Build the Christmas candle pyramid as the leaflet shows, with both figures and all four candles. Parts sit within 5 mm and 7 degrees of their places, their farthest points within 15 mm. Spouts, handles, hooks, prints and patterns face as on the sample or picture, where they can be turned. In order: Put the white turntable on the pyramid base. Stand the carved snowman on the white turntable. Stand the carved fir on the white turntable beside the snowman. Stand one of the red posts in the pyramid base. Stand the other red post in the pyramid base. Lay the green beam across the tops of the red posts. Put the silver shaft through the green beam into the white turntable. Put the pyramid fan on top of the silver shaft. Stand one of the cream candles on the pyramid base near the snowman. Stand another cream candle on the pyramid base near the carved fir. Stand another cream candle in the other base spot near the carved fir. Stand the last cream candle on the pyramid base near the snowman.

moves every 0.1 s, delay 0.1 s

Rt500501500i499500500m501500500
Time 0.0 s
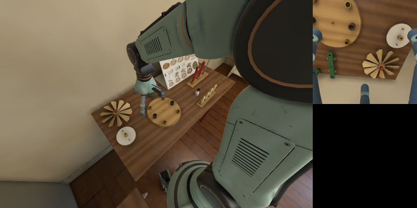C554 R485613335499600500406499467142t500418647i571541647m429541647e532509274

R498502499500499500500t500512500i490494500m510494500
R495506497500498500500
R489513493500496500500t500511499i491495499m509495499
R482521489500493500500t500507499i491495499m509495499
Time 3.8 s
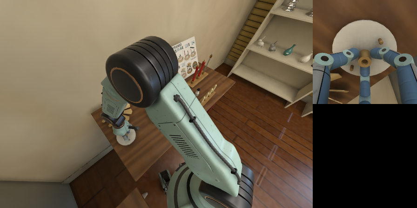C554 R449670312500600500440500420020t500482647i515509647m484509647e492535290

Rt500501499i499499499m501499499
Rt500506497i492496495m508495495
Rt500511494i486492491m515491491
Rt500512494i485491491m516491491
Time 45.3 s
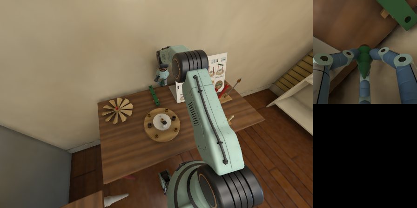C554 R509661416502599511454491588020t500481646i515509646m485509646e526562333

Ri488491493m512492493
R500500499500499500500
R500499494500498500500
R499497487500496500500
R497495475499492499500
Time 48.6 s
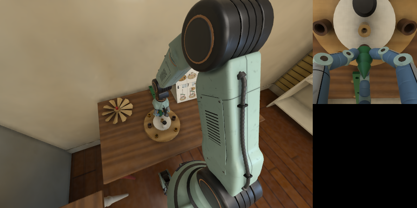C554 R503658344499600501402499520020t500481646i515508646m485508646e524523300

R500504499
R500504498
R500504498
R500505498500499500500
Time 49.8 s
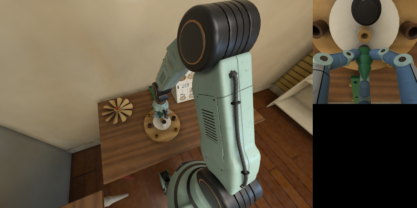C554 R503662344499600502402498518019t500482645i514509645m484509645e523525302

R501504498t500505498i494496497m508496497
R501501498t500499500i500499500m501499500
R500500499t500498500i503501500m499501500
R500499500t500496500i504501500m497501500
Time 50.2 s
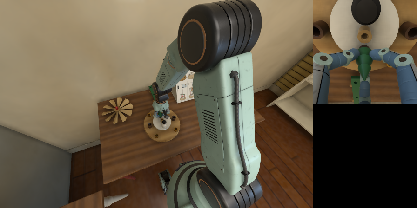C554 R503661343499600501402499518023t500480645i516510645m483510646e523524301

R499496501t500496500i504502500m497502500
R499492501
R500484501500502502500
R502476500500504505500i502501500m498501500
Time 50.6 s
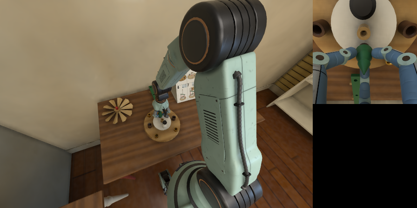C554 R503657344498600501402497519030t500476645i519511645m480511646e525522299

R504465498500508509500t500499501i503501501m498501501
R508456497500511511500t500498501i503502501m498502500
R513451499500511511500m498501500
R520452502498508511500
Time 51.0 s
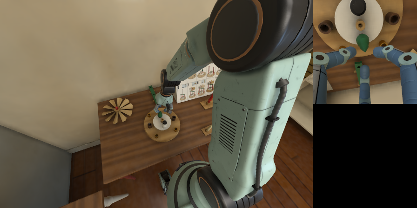C554 R506639343483599503407483533034t500475646i521513646m478513646e534513286

R529459509494503508500i501501500
R536467515492498505500t500499500
R543477519491494503500
R548486520490492501500
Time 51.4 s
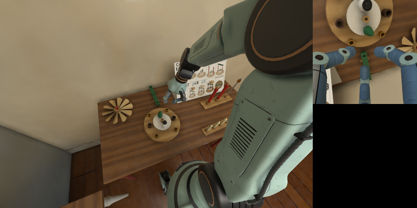C554 R521624348474596493409477534036t500474646i522513646m477513646e541511283

R550492520491492500500
R551497519493492499500
R552500517495494498500
R552501516498496498500
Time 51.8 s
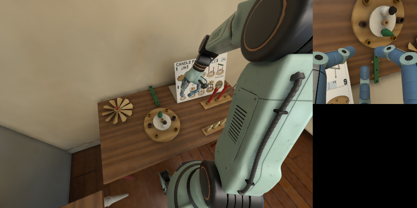C554 R543621356475595480405481526037t500474646i522514646m477513646e547517295

R552501516501498497500
R551500516504500495500
R548497519507503494500
R547494522509504493500
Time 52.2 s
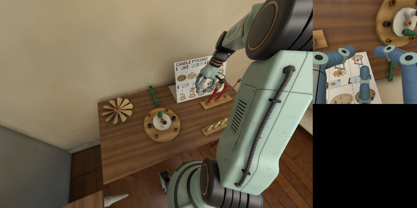C554 R566621364480597485404484525037t500474646i522514646m477513646e554520299

R547494523511504492500
R547497522512504492500
R548499520509501493500
R550500519506498493500
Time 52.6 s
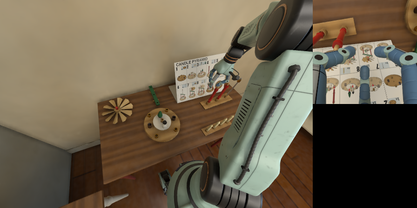C554 R587619373490600500404490527037t500474646i522514646m477513646e561522301

R550501518502495494500
R549502517499493495500
R544503515498493496500
R536504512499494497500
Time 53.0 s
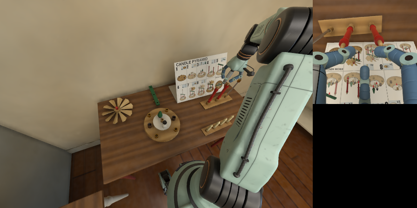C554 R608619381497600500402497518037t500474646i522514646m477513646e570530308

R523505507500496497500
R513505503
R506503502
hold
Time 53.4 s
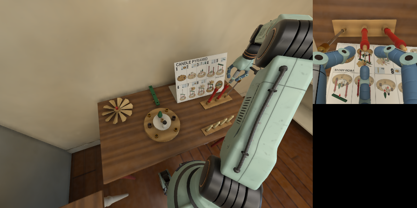C554 R616621383499600500401500515037t500474646i522514646m477513646e574534311

hold
hold
R497505500500499499500t500504500i497498500m504498500
R496511500
R497516500t500504500
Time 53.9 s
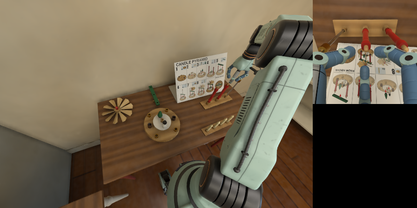C554 R615623383500600500401500514033t500475646i521513646m479512646e573534312

R499519500t500501500i499499500m501500500
R500517500t500504499i495496498m506497498
R500511500t500501500i498499500m502499500
R500505500501500500500t500506498i493496497m507496497
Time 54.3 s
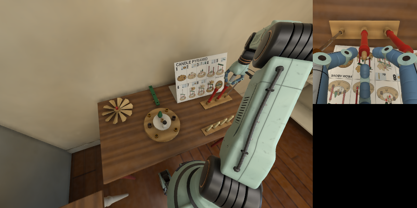C554 R615630383500600499401500514025t500479646i518510645m483510645e574536313

Rt500501500i500500501m500499500
Rt500505499i495497498m506497498
Rt500497501i503502502m496502502
Rt500502501i499499501m501500502
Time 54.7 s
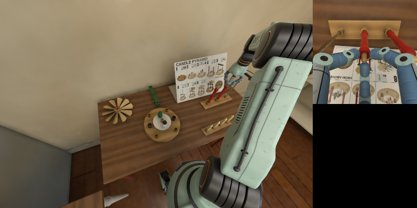C554 R615631383500600500401500514017t500483645i514508645m487508644e574536313

Rt500502501i499500502m500500502
Rt500503501i498499501
Rt500504500i497498500m504498500
Rt500504500i496497500m504498500
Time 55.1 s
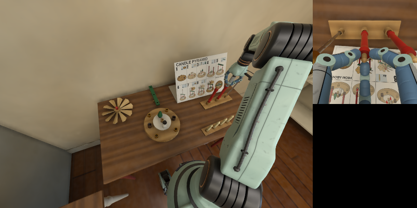C554 R615631383500600500401500514016t500484646i514508647m486508646e574536313

Rt500505500i496497500m504498500
Rt500504500i496498500m504497500
Rt500504500i496498500m504497500
Rt500502499i496498498m504498498
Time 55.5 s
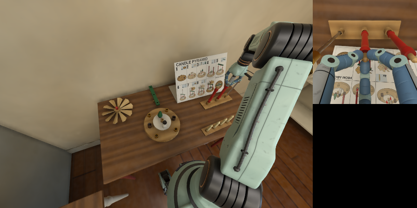C554 R615631383500600500401500514008t500489647i511506647m490506647e574536313

Rt500507495i490494493m510494493
Rt500512492i484491488m516491488
Rt500513492i483490488m517491488
R500499500i484491490
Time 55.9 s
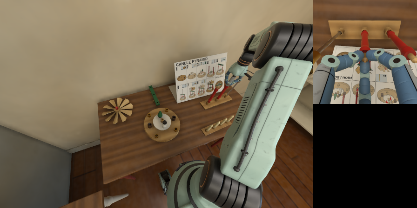C554 R615631383500600500401500514005t500490645i509505646m491505646e574536313

R500496500t500512494m516491490
R500491500
R500482500
R500475500
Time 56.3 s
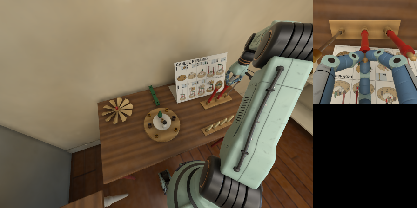C554 R615628383500600500401500514004t500490646i510505646m491505646e573535312

R500477500
R500485500
R500493500
hold
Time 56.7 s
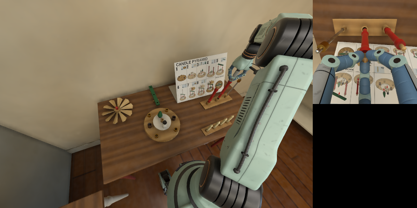C554 R615619383500600500401500514004t500490646i510505646m491505646e573533310

hold
hold
R497498495
R494497488
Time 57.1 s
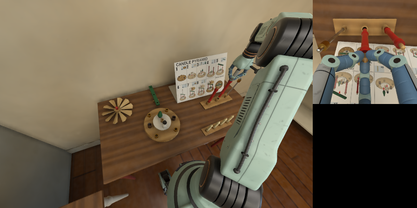C554 R614619382500600500401500514004t500490646i510505646m491505646e572532310

R487495477500499500500
R479495468500498500500
R470495465500497500500
R464496466499497500500
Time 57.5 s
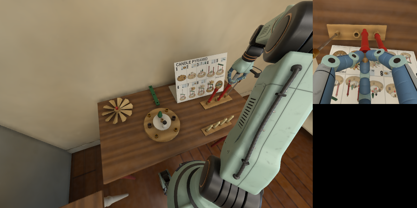C554 R606617370501600501401500512004t500490646i510505646m491505646e565522300

R458497471499497500500
R455498477499496500500
R452498481499496501500
R451499484499497501500
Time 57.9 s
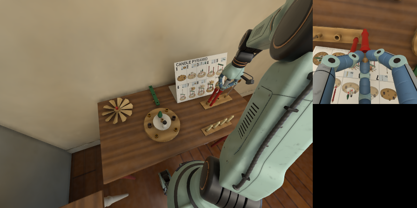C554 R586616359501600500400501506004t500490646i510505646m491505646e554514288

R450499487500497501500
R451499487500496501500
R451499487499496501500
R451499487499497501500
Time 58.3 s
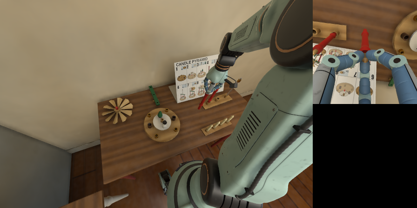C554 R564616353501600500400501501004t500490646i510505646m491505646e547510280

R450499487500497501500
R452499486500497501500
R452499485500497501500
R454500485500497500500
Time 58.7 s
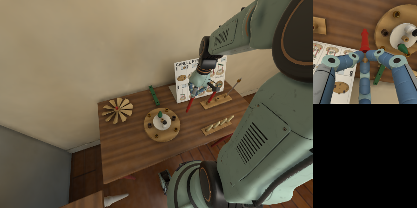C554 R542616346500600500400500496004t500490646i510505646m491505646e542508272

R460501487
R468502490499499501500
R479503493
R488504496500499501500
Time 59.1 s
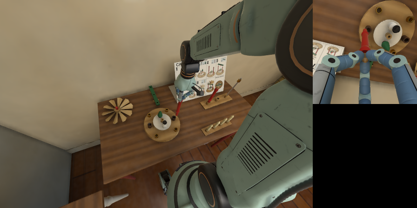C554 R527617341501600500400501494004t500490646i510505646m491505646e540507270

Ri483492490m517492489
R499501500
hold
hold
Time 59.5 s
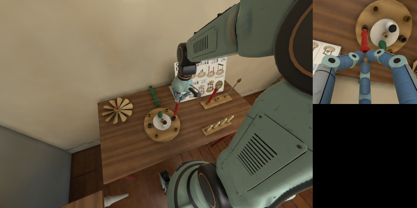C554 R526617341500600500400500494004t500490645i510505646m492505646e540507270

R500505501499500501500
R501510502
R501510502
R500508501
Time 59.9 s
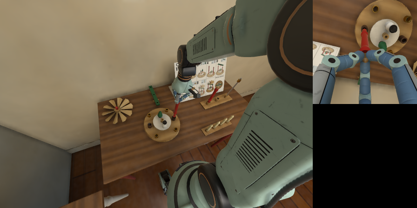C554 R527621341499600499400499494004t500490645i510505646m492505646e540508272

R499507500
R500508500
R500510500
R500511500
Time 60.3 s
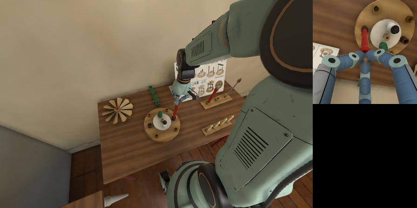C554 R526624342499600499400499494004t500491645i510505646m492505645e539508275

R500515499
R500518499
R500517500
R500514500
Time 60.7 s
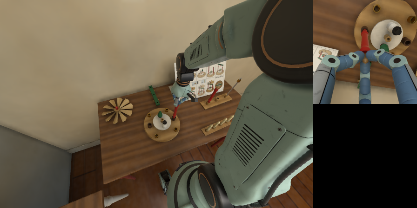C554 R526628342499600499400499494004t500491645i510505646m492505645e539509278

R500514500
R500514500
R500512499i484491490m516491490
R500512499
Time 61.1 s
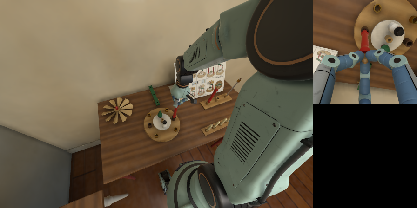C554 R526630342499600500400499494004t500490646i509504645m492505645e539510279

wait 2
R500507500t500506497i492496496m508495496
R500501500t500501500i499500500m501500500
R500498500t500498500i502501500m498501500
R500494499t500496500i503502500m497502500
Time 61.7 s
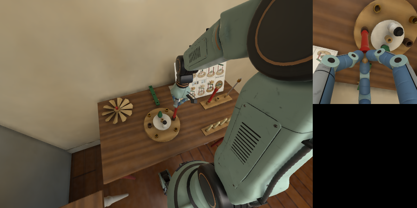C554 R526629342499600499400499494007t500488646i511505645m490505645e539510278

R501488500t500491500i506504500m493504500
R503483501i507505501m492505501
R508481502i505504501m494504501
R514481504m497502501
